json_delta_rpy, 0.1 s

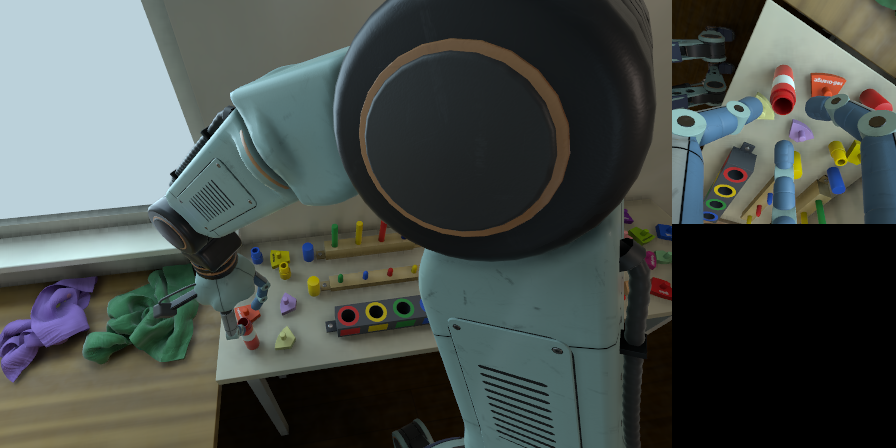R 364 192 127, -1 0 -100, 94 -34 -1, 41, tips 0 -28 147, 25 14 147, -25 14 147. Base. Camera 44 173 661, 59 -32 -74, -47 -88 0

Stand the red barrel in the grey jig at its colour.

{"arm": {"position": {"x": -0.4, "y": 1.4, "z": -6.3}}}
